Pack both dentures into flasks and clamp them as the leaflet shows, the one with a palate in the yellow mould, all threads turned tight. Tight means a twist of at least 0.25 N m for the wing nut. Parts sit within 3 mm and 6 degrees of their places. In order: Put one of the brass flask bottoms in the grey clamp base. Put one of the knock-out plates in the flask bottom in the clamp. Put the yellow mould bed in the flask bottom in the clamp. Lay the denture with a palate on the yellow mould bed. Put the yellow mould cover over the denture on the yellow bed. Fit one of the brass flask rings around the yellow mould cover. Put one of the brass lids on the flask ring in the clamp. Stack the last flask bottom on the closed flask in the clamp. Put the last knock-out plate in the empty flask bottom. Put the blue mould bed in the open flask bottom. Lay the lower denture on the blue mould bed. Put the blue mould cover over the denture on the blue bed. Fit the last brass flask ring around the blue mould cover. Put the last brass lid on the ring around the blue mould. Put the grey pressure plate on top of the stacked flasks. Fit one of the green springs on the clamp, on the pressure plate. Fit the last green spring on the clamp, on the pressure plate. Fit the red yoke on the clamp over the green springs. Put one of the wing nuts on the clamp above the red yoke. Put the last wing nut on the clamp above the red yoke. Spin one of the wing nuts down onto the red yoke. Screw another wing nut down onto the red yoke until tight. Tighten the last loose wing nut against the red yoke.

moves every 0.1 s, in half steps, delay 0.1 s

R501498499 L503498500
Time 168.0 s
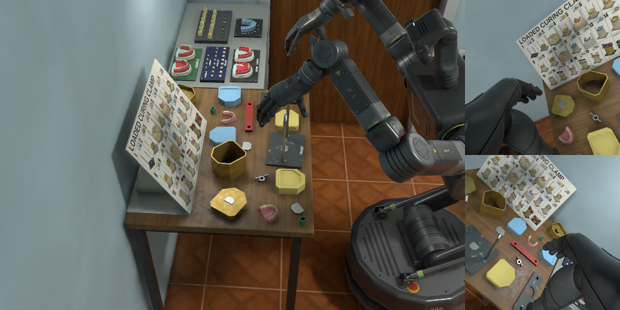C545 R556739602500600500401500490096t515488623i521606624m504606625r487607622l472604602e604723673 L530732516500600500600500510096t515512623i521394624m504394625r487393622l472396602e599723466

R503488500 L501490499
R503472500 L501478499
R504456499 L504476499
R503450497
R503460497
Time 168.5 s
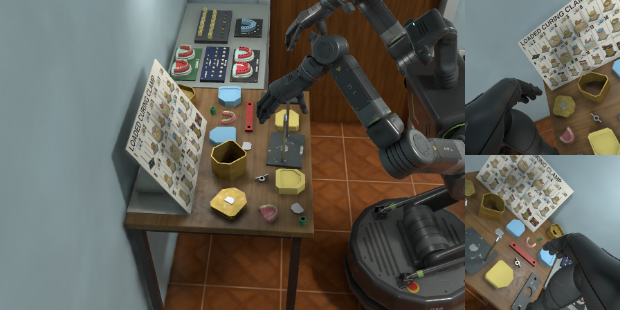C545 R556732602500600500401500490096t515488623i521606624m504606625r487607622l472604602e604720671 L531729516500600500600500510096t515512623i521394624m504394625r487393622l472396602e599721467

R501478499
hold
R503498500
hold
hold
hold
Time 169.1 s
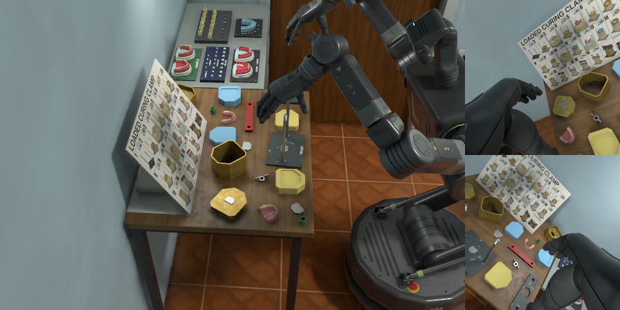C545 R556729602500600500401500490096t515488623i521606624m504606625r487607622l472604602e604719670 L531729516500600500600500510096t515512623i521394624m504394625r487393622l472396602e599721467

L503496497
R504496499
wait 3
R501494499 L504494499
R506482500e484502496 L507480499e489506508
R510462499500500503500e473498490 L510458502500500503500e481506518
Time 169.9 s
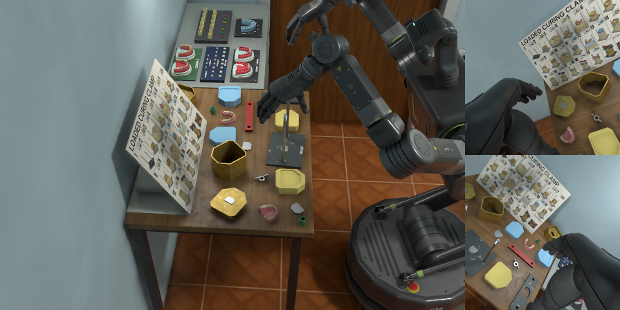C545 R556728602500600500401500490096t515488623i521606624m504606625r487607622l472604602e603719669 L531728516500600500600500510096t515512623i521394624m504394625r487393622l472396602e599722467

R510446499e472488485 L510444502e481496527
R507442499e476480481 L506442500e484488532
R501446499e482476481 L501448499e487486535
R497460500e486478486 L499462499e490488530
R496470499e492480491 L496472499e491492525
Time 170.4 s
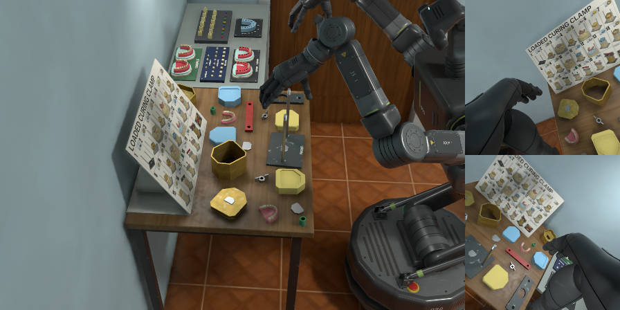C545 R558715602499600500401499490096t515488623i521606624m504606625r487607622l472604602e598714665 L532715516499600500600501510096t515512623i521394624m504394625r487393622l472396602e595719475

R494484497501500499500e490490493 L494486497500500497500e490502524
R497496497e490502493 L496500499e490514521
R499502499
hold
R504496499500500500500
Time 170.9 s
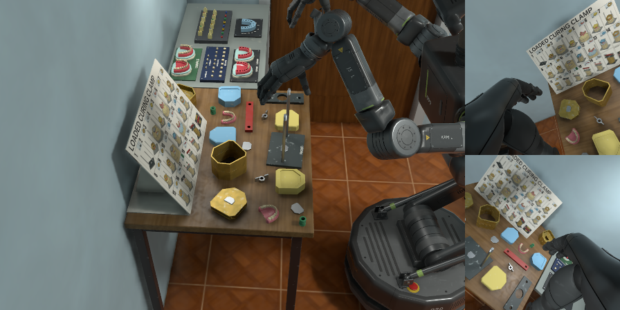C545 R556714602500600500400500490096t515488623i521606624m504606625r487607622l472604602e596713664 L530714516501600500600499510096t515512623i521394624m504394625r487393622l472396602e593720478

hold
R504496499 B501500500
B507498501
B518495503
B530492506
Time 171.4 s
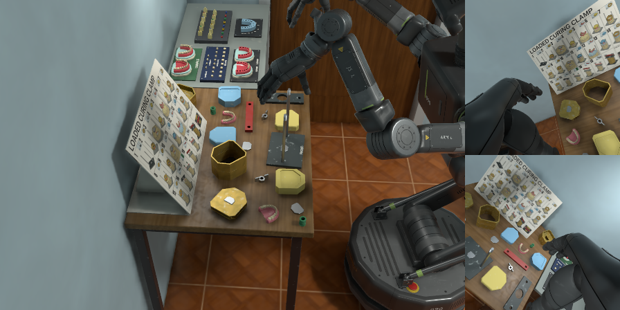C545 R555713602500600500401500490096t515488623i521606624m504606625r487607622l472604602e593713665 L530712516500600500599500510096t515512623i521394624m504394625r487393622l472396602e590720478

B542490508
R490502501 B549488509
B554487509
B553487509
B550488509
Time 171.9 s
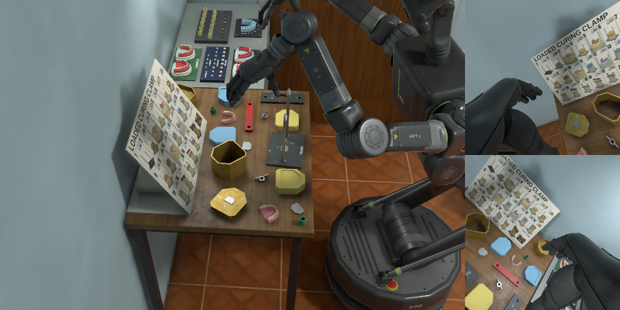C545 R528714602500600500401500487096t515488623i521606624m504606625r487607622l472604602e563713665 L505713515501600500599499513096t515512623i521394624m504394625r487393622l472396602e567720479

B543490508
B533492506
B521494504
B509497502
hold
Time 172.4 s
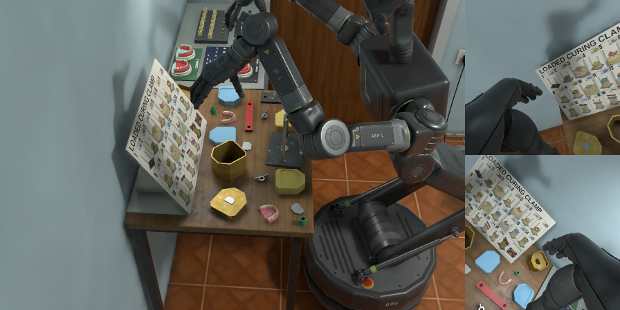C545 R508713601500600500401500484096t515488623i521606624m504606625r487607622l472604602e546713666 L488713514501600500599499515096t515512623i521394624m504394625r487393622l472396602e553720479

hold
hold
hold
hold
hold
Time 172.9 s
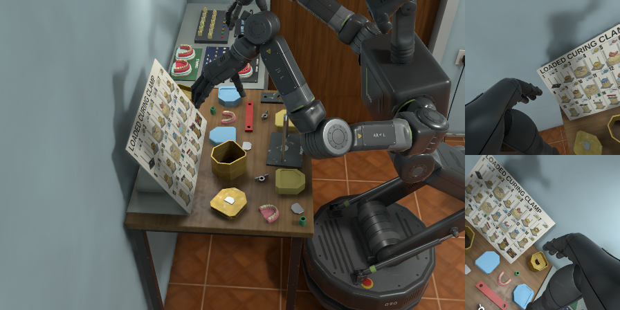C545 R509713601500600500401500485096t515488623i521606624m504606625r487607622l472604602e546713665 L488713514501600500599499515096t515512623i521394624m504394625r487393622l472396602e553720479

hold
hold
hold
hold
hold
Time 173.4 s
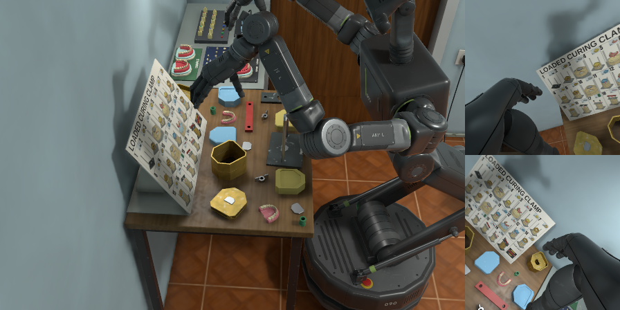C545 R509713601500600500401500484096t515488623i521606624m504606625r487607622l472604602e546713665 L489713514500600500599500515096t515512623i521394624m504394625r487393622l472396602e553720479

hold
R503498494497502500500
R504498490493502498500
R506498486489504497500
R504500482484506498500e504498504
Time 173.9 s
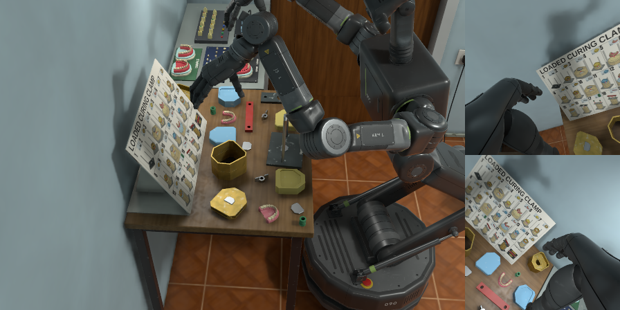C545 R509713600501600497401500486096t515488623i521606624m504606625r487607622l472604602e546713665 L488713514501600500599499515096t515512623i521394624m504394625r487393622l472396602e553720479

R503500477480506497500e504502507
R506498475477508494500e504502507
R507498470473510493500e501504504
R509498466469512491500e504502507
R510496462465514487500e504502507
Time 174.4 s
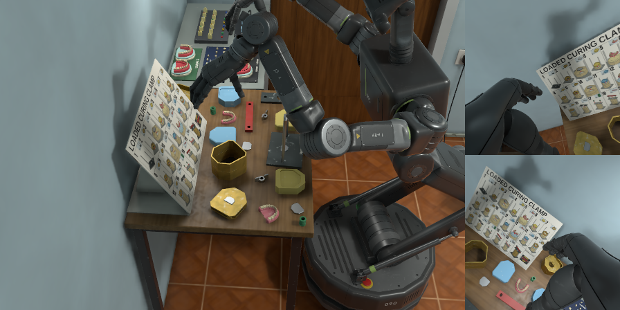C545 R510713593504597478400503492096t515488623i521606624m504606625r487607622l472604602e547714667 L488713514501600500599499515096t515512623i521394624m504394625r487393622l472396602e553720479

R513494459462514484500e506502509
R513492456458516482500e504508510
R515490455454518478500e504508510
R518486455451520472500e504508510
R519482454449522468500e508502511
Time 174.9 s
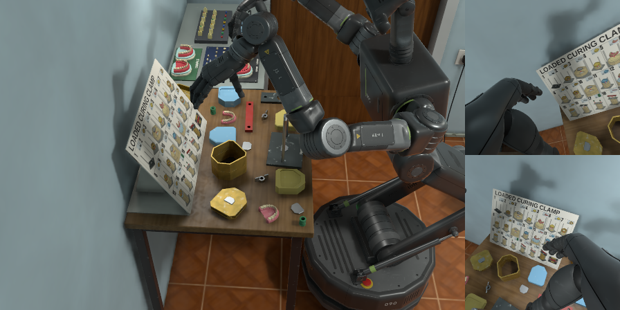C545 R513712581514582444402518503096t515488623i521606624m504606625r487607622l472604602e548715669 L488713514501600500599499515096t515512623i521394624m504394625r487393622l472396602e553720479

R520478455448524464500e507504510
R520474458447524457500e507504510
R519470459444526451500e507508513
R519466462443526444500e508508514
R517464466444526440500e508508514
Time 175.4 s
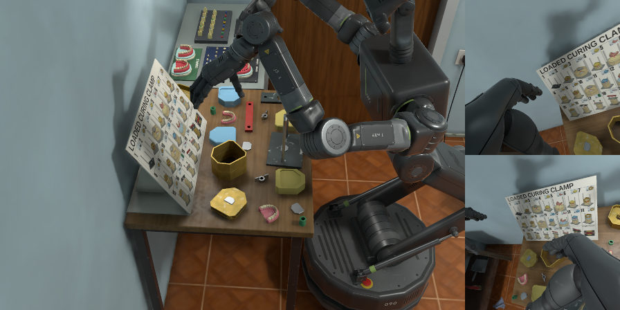C545 R518704569520541411416555506096t515488623i521606624m504606625r487607622l472604602e550716673 L488713514500600500599500515096t515512623i521394624m504394625r487393622l472396602e553720479

R515460472441526434500e510506513
R512456478440528427500e507512513
R509456483443526421500e507512513
R503454489443524416500e510506513
R497458494443522410500e514506517
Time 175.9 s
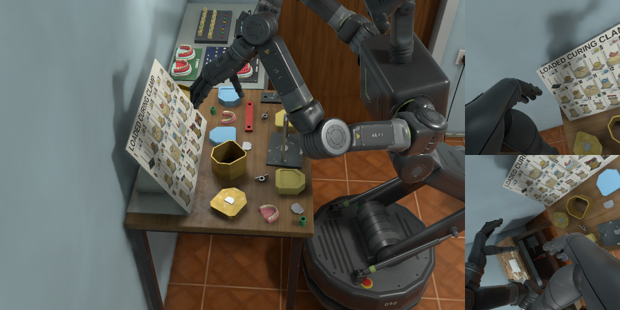C545 R520692563505483402463591482096t515488623i521606624m504606625r487607622l472604602e553718676 L488713514501600500599500515096t515512623i521394624m504394625r487393622l472396602e553720479

R494460500442520406500e514508517
R491462506442516403500
R489462511443512399500
R497468514441506393500e514512517
R527480510442498400500e527506524
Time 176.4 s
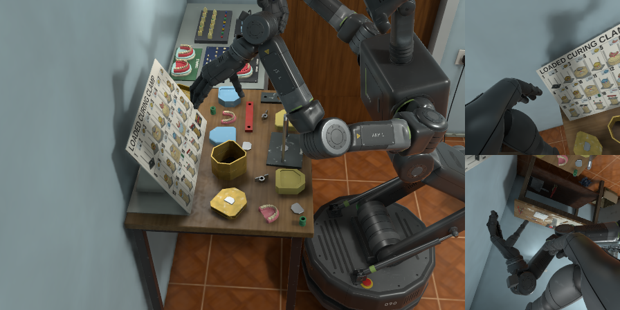C545 R516681565460452422533572439096t515488623i521606624m504606625r487607622l472604602e556720680 L488713514501600500599499515096t515512623i521394624m504394625r487393622l472396602e553720479

R558500505452492419500e538504533
R571518501460492433500e538504530
R559528504467498437500e538504530
R525520512465506433500e529502522
R470486524456518429500e511496506
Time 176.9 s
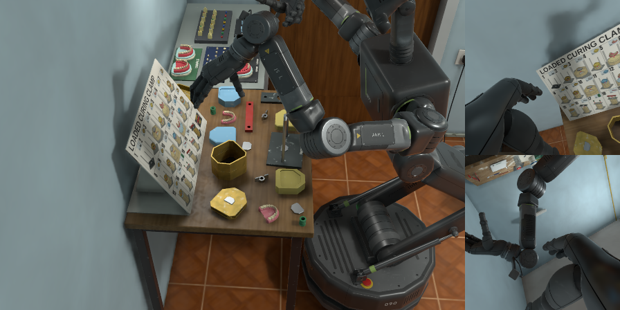C545 R527684567431463438564509424096t515488623i521606624m504606625r487607622l472604602e565720687 L489713514500600500599500515096t515512623i521394624m504394625r487393622l472396602e553720479

R420456536447530423500e492490491
R396446545446536424500e480484480
R393458551447538426500e478482477
R403478553450538426500e478482477
R417498553454536427500e479482476
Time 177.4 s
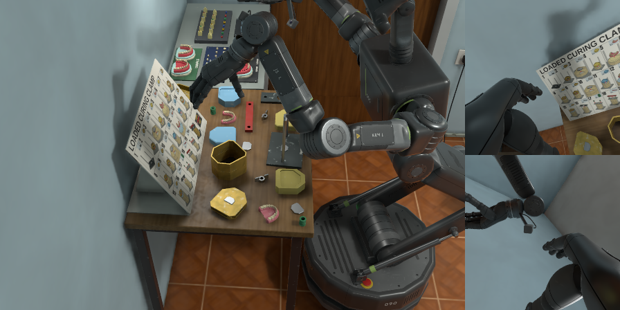C545 R504678579404498471525442423096t515488623i521606624m504606625r487607622l472604602e562716683 L488713514501600500599499515096t515512623i521394624m504394625r487393622l472396602e553720480

R430516549457536427500e478486477
R443530545461534429500e478488477
R460542539468532430500e482486479
R474548534474530433500e483484477
R491552528478528435500e483486477
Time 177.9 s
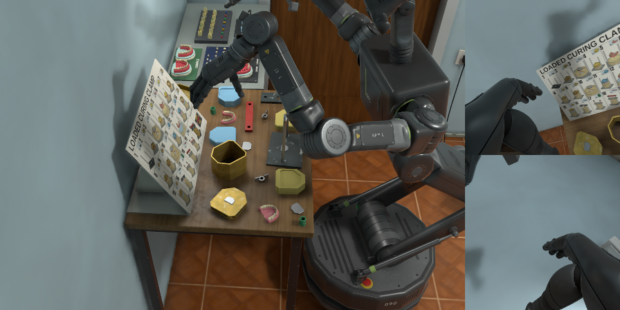C545 R489687591415551490461424448096t515488623i521606624m504606625r487607622l472604602e558713678 L488713514501600500599500515096t515512623i521394624m504394625r487393622l472396602e553720479

R503554523481526438500e483490480
R515552519485524442500e486488480
R524548516491522445500e485490479
R531542512494518448500e486490480
R535538510495516452500e488492481
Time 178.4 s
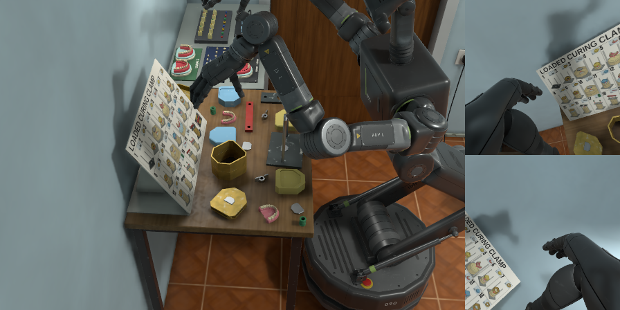C545 R492702597450586495418451470096t515488623i521606624m504606625r487607622l472604602e554710673 L488713514501600500599500515096t515512623i521394624m504394625r487393622l472396602e553720479

R538532508498514458500e489492483
R539528509501512460500e489494483
R538522508502510465500
R537516506503508469500
R532512505503508475500
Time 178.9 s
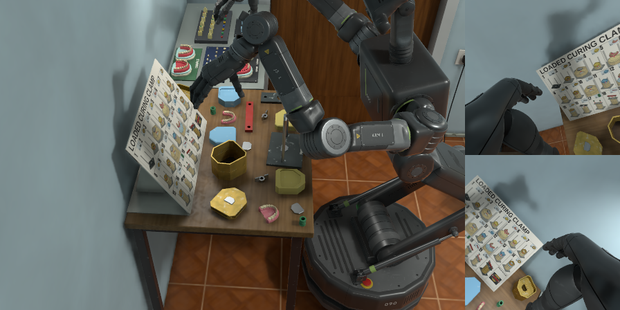C545 R502711600483598498404483480096t515488623i521606624m504606625r487607622l472604602e552708670 L488713514501600500599499515096t515512623i521394624m504394625r487393622l472396602e553720480

R530508505503506477500
R525506503502504482500
R518504502502502487500
R513502502502502493500
R508500500501500496500
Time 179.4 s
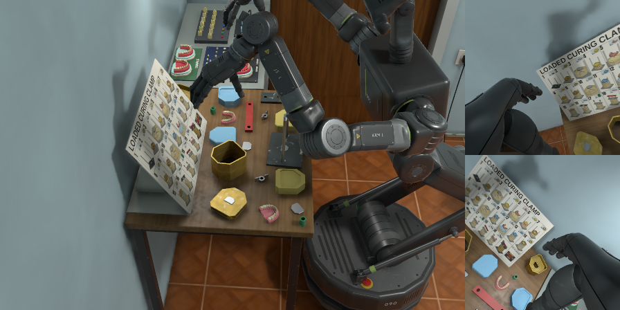C545 R509713601499600500401499484096t515488623i521606624m504606625r487607622l472604602e552707669 L488713514500600500599500515096t515512623i521394624m504394625r487393622l472396602e553720480

hold
hold
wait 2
Ri501500500r500494501l500499501
Ri502500500m501500500r500467498l502482507
Rm502500500r502438474l505451500
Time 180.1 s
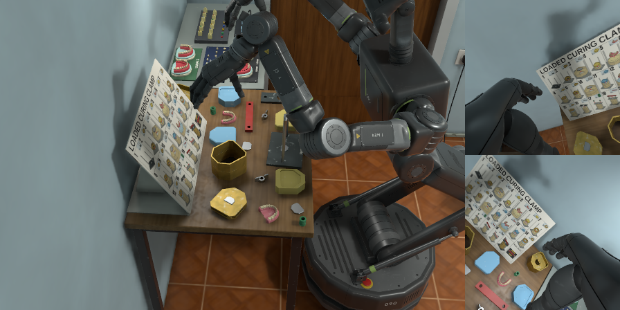C545 R509713601500600500401500484096t515488623i522605624m504606625r487596623l472600605e552707669 L488713514501600500599499515096t515512623i521394624m504394625r487393622l472396602e553720480

Ri502500500r502445453l507438474
Rr503470452l505457454
Rl503484459
Rr500499491l500499480
hold
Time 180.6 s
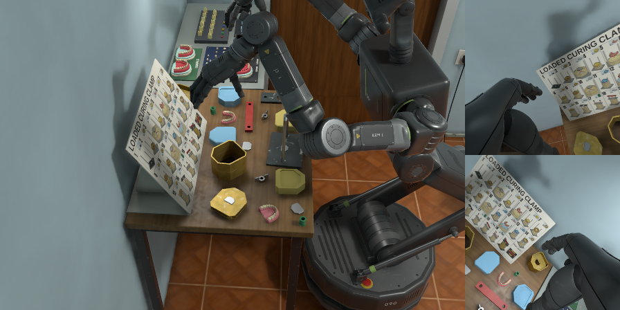C545 R509713601500600500401500484096t515488623i524605624m506606625r490540570l478538562e552707669 L488713514501600500599500515096t515512623i521394624m504394625r487393622l472396602e553720480

R491506503500496500500r500500498l501500498
R470526512500486500500l501501499
R445550523500476500500r500500498
R423568530500468503500r500500498
R413576534500462503500
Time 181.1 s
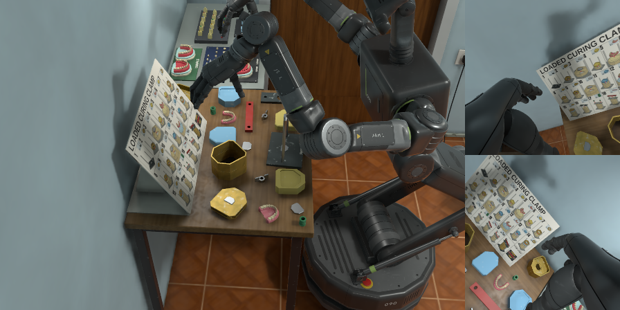C545 R499722605500600500405500470096t515488623i524605624m506606625r490540568l479539560e551715673 L488713514500600500599500515096t515512623i521394624m504394625r487393622l472396602e553720479

R410578534499460504500r500500498
R409580536497460503500
R410580534497460503500
R412580536500460503500
R410578534500460503500
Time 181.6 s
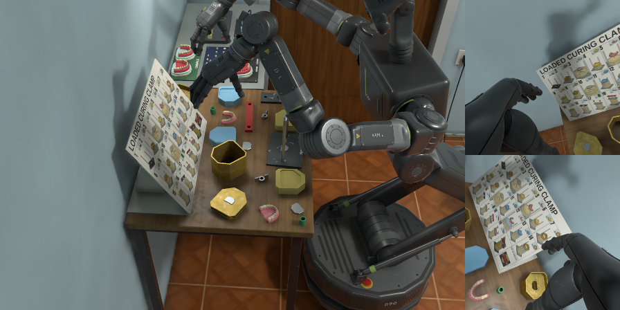C545 R476743614499600498421498439096t515488623i524605624m506606625r490540566l479539560e547730675 L488713514500600500599500515096t515512623i521394624m504394625r487393622l472396602e553720479

R412580533500462503500
R418586530499464504500
R429594527499466504500e465536459
R437604525500470503500e469536454
R446610522500474503500
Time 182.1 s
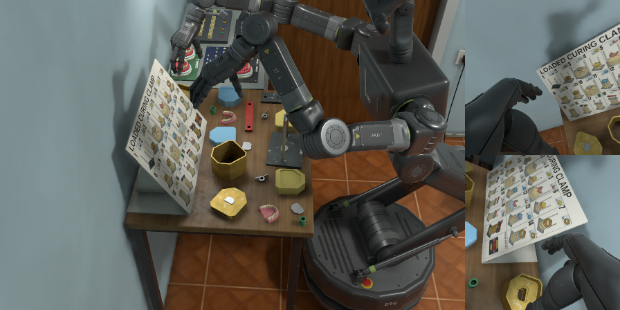C545 R456766622498600497443496418096t515488623i524605624m506606625r490540566l479539560e539739666 L488713514500600500599500515096t515512623i521394624m504394625r487393622l472396602e553720479

R452612519500478503500
R462600515500482503500
R477580508501488501500
R490552504501494501500
R499522501
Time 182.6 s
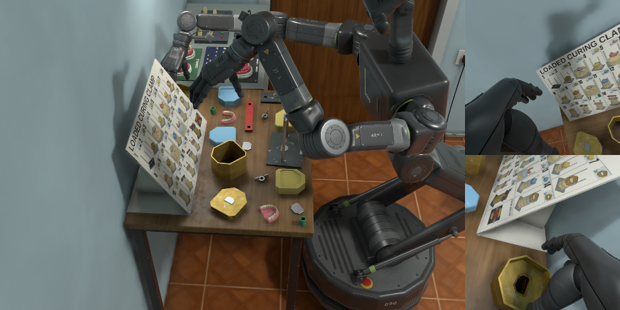C545 R447789625498600496454496411096t515488623i524605624m506606625r490540566l479539560e533748653 L488713514501600500599499515096t515512623i521394624m504394625r487393622l472396602e553720479

hold
hold
hold
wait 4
R503496497
hold
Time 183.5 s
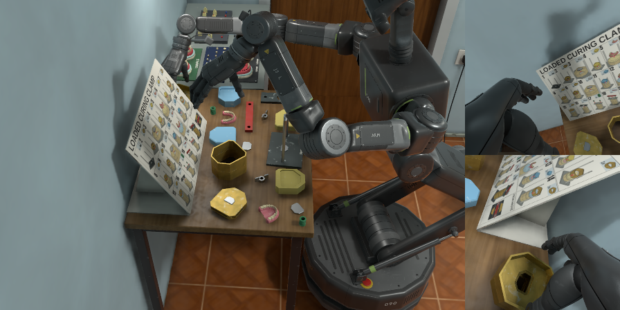C545 R446790625498600496454496411096t515488623i524605624m506606625r490540566l479539560e532748653 L488713514501600500599499515096t515512623i521394624m504394625r487393622l472396602e553720479

hold
R504496499
R504498499
R506510497
R509526497
R509534497
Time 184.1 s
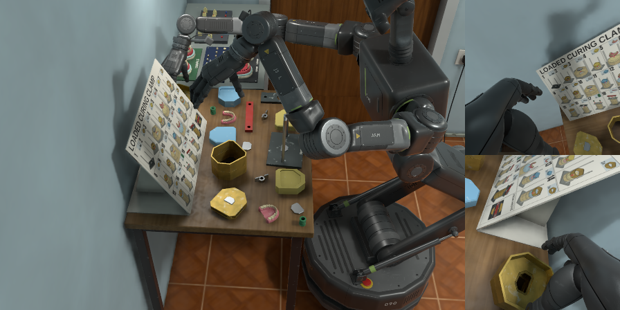C545 R447791625498600496454496411096t515488623i524605624m506606625r490540566l479539560e533750653 L488713514500600500599500515096t515512623i521394624m504394625r487393622l472396602e553720479

R506532497
R503520497
R503506497
hold
Ri500495501m500498500
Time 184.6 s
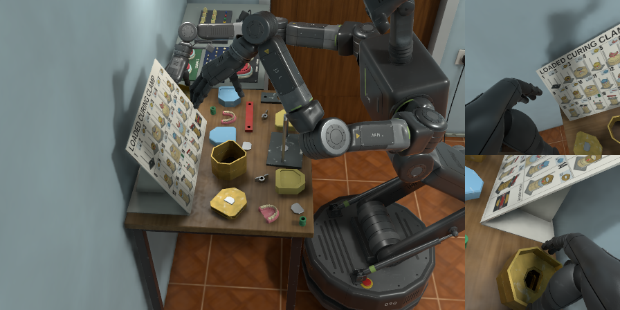C545 R447797625498600496454496411096t515487623i524605624m506606625r490540566l479539560e533752654 L488713514500600500599500515096t515512623i521394624m504394625r487393622l472396602e553720479

Ri500489501m500492500
Ri500486501m500488500
Ri500495500m500488500
Ri500501500m500495500
Rm500495500
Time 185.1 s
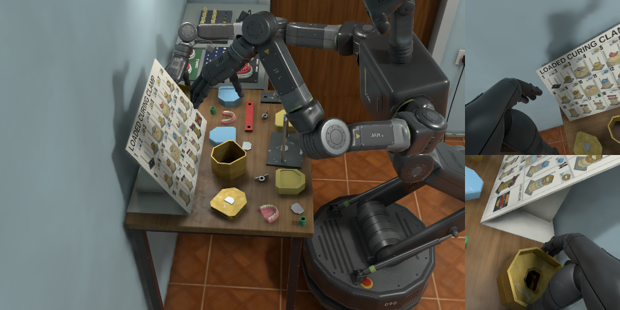C545 R447797625498600496454496411094t515486622i524596626m506594625r490540566l479539560e533752653 L488713514501600500599499515096t515512623i521394624m504394625r487393622l472396602e553720479

Rt500515504i499493501m500494500r500501499l500500499
Rt501531505i499484501m500487499r500500497l500500497
R504498499t501544504i499479500m500480498
Ri499479500r500500497l501500497
Rt501543503i499477499m500477497r500500497l501501498
Rr500500497l501501498
Rt501542502i498476499r500500497l500500498
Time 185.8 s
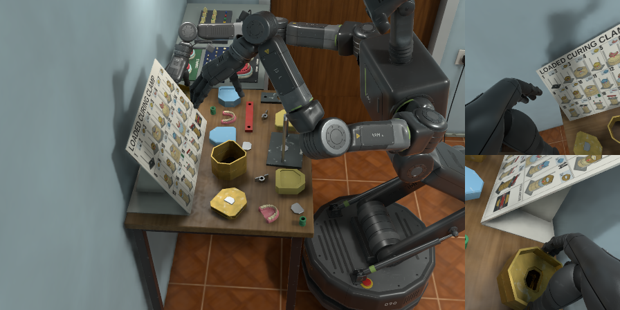C545 R447797625498600496454496411088t515491624i524594626m506594625r490540562l479540556e533752654 L488713514500600500599500515096t515512623i521394624m504394625r487393622l472396602e553720479

Rr500500497l500500498
R503496500
R503492500t502541502r500501498l500501498
R504484499
R510472499
R525462500499496501500r500501498l500501498
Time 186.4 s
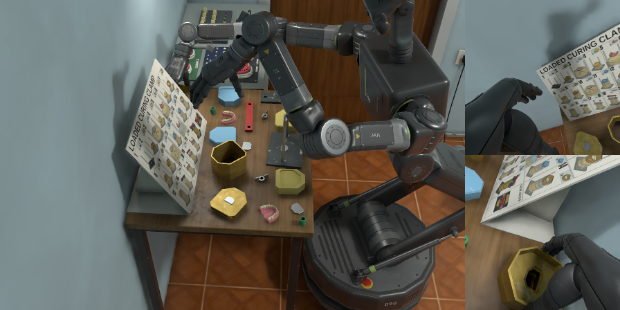C545 R447797625498600497454496411087t515492624i524594625m506594625r490540558l478541552e534752655 L488713514501600500599499515096t515512623i521394624m504394625r487393622l472396602e553720479

R551464503499490501500e526494555
R579472509500484500500e544500577
R603486511500480500500t501540502r500502499e558506588
R616492513500478500500e568510587
R620496511499476499500e571508579
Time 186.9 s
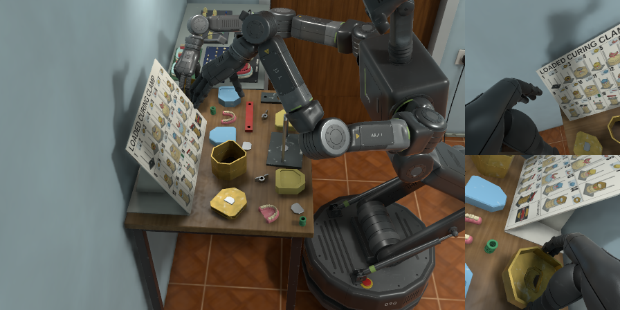C545 R464792627498600496465496406087t515492624i524594625m506594625r490542556l478542551e547753675 L488713514500600500599500515096t515512623i521394624m504394625r487393622l472396602e553720479

R614496511499478499500e567502566
R600498508500480497500
R581500508501484499500
R555508505500490500500
R533510502499494499500
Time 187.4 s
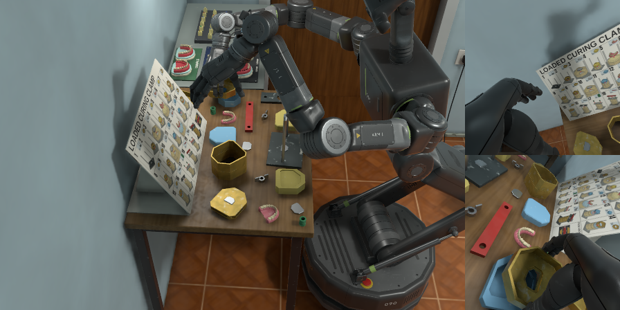C545 R488793630499600497481497402087t515491624i524594625m506594625r490543556l478542550e561753688 L488713514501600500599500515096t515512623i521394624m504394625r487393622l472396602e553720479

R514504500
R504496499500498500500
hold
hold
hold
R503496497
